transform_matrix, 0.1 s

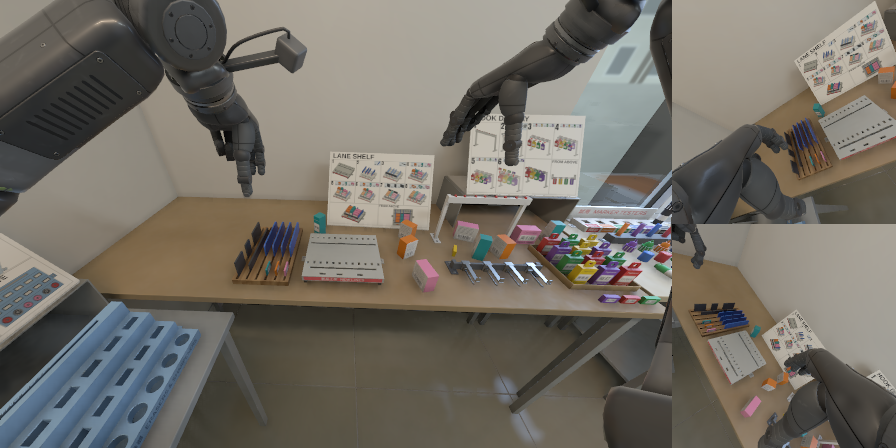R 393 -367 434, 0 -1 -100, 99 11 0, 96, tips 15 -12 123, 21 106 124, 4 106 125, -13 107 122, -28 104 102. L 503 -9 379, 0 0 -100, -98 19 0, 74, tips 15 -1 124, 24 -88 126, 6 -92 125, -10 -40 66, -22 -39 60. Base. Head -18 31. Camera 108 -31 530, 79 -27 -56, -31 -95 2
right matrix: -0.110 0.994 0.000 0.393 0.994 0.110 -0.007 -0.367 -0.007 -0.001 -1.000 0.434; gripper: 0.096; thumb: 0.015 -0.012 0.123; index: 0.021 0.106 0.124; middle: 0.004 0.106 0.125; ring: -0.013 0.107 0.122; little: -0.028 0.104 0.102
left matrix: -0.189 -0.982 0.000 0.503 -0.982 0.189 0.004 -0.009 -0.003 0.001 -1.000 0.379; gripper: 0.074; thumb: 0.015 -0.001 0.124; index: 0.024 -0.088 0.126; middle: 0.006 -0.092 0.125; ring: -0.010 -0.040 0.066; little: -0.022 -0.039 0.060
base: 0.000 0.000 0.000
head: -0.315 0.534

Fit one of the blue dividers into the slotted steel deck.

right matrix: -0.287 0.958 0.002 0.368 0.958 0.287 -0.001 -0.375 -0.001 0.002 -1.000 0.374
left matrix: -0.470 -0.883 -0.003 0.503 -0.883 0.470 -0.003 0.024 0.004 0.001 -1.000 0.323; gripper: 0.054; thumb: 0.015 -0.014 0.124; index: 0.024 -0.077 0.126; middle: 0.006 -0.080 0.125
